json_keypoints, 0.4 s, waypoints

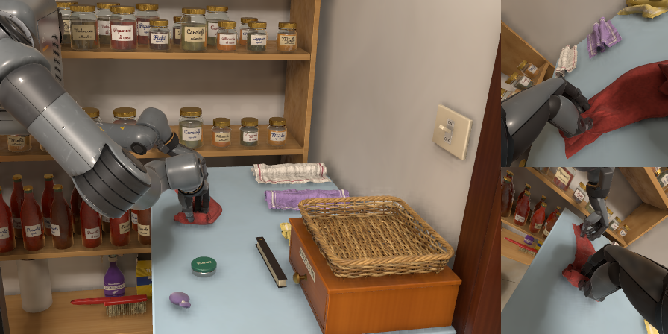R 416 77 22, 5 14 -99, 26 95 15, 4, tips 17 41 121, 25 61 124, 6 63 123, -14 58 121. L 430 274 19, 2 0 -100, -96 -28 -2, 14, tips 17 -31 123, 25 -61 124, 6 -63 124, -13 -57 121. Base. Camera 341 -1144 630, 17 92 -36, 99 -16 4
{"right": {"points": [409.9, 59.6, 140.4, 413.4, 65.4, 20.0, 419.6, 88.3, 23.7], "thumb": [16.7, 41.2, 120.9], "index": [24.8, 60.9, 124.0], "middle": [5.6, 62.6, 123.4], "ring": [-13.6, 58.5, 121.2]}, "left": {"points": [427.6, 273.8, 138.7, 413.8, 268.8, 18.4, 446.6, 278.5, 19.1], "thumb": [16.9, -31.3, 122.7], "index": [24.8, -61.2, 124.2], "middle": [5.6, -62.9, 124.4], "ring": [-13.4, -56.8, 121.2]}, "base": [0.0, 0.0, 0.000]}

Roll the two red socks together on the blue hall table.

{"right": {"points": [411.2, 60.2, 137.8, 414.3, 65.6, 17.6, 419.5, 84.8, 20.2], "thumb": [20.8, 64.7, 110.2], "index": [23.8, 44.0, 118.0], "middle": [5.6, 51.8, 120.4], "ring": [-13.4, 54.7, 121.3]}, "left": {"points": [427.9, 274.0, 137.6, 413.5, 268.9, 17.3, 447.5, 278.9, 18.0], "thumb": [16.5, -30.1, 123.0], "index": [24.9, -61.5, 123.7], "middle": [5.6, -62.7, 124.4], "ring": [-13.7, -57.2, 121.2]}}
